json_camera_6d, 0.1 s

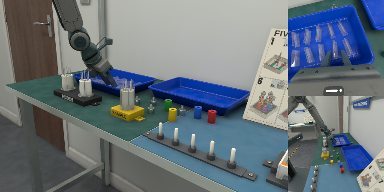R -132 -49 1000, 41 67 62, 66 26 -71, 33. Base. Camera 304, 2 -95 -31
{"arm": {"position": [-0.132, -0.049, 1.000], "rotation": [0.632, -0.701, 0.332, 0.656, 0.255, -0.710], "gripper": 0.033}, "base": [0.000, 0.000, 0.000]}

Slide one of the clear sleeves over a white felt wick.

{"arm": {"position": [-0.133, -0.037, 1.005], "rotation": [0.632, -0.700, 0.332, 0.657, 0.256, -0.709], "gripper": 0.029}, "base": [0.000, 0.000, 0.000]}
